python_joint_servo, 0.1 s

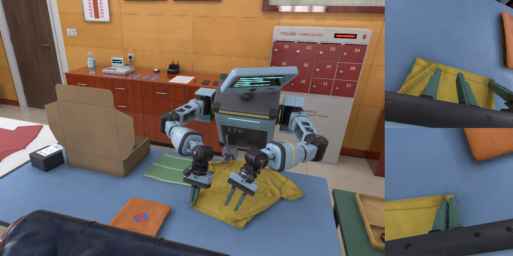R joints 127 20 -96 75 72 -76 67, 691 -117 780, 37 -6 -93, -15 -99 1, 4. L joints 123 20 -84 73 74 -61 48, 720 49 825, 47 -32 -82, -19 -95 26, 30. Torso joints 257. Base. Camera 1572 163 1536, -87 -28 -41, -32 95 1
right.servo_j([2.224, 0.344, -1.672, 1.302, 1.261, -1.331, 1.163])
right.gripper.move(0.004)
left.servo_j([2.150, 0.356, -1.472, 1.276, 1.296, -1.063, 0.837])
left.gripper.move(0.030)
torso.move(0.257)
base.move(0.000, 0.000, 0.000)

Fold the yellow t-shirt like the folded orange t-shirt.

right.servo_j([2.229, 0.345, -1.671, 1.306, 1.261, -1.335, 1.166])
right.gripper.move(0.005)
left.servo_j([2.194, 0.390, -1.487, 1.313, 1.360, -1.096, 0.797])
left.gripper.move(0.033)
torso.move(0.255)
